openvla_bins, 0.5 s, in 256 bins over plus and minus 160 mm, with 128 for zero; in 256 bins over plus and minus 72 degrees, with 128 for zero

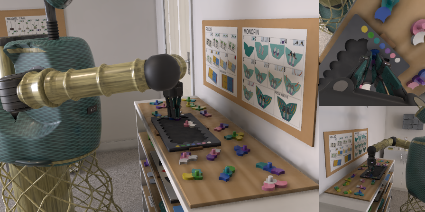R 67 35 1526, 5 96 26, 81 -19 56, 12. Base. Camera 479, -5 -97 -26

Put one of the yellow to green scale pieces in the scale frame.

128 128 128 128 128 128 61 128 128 128
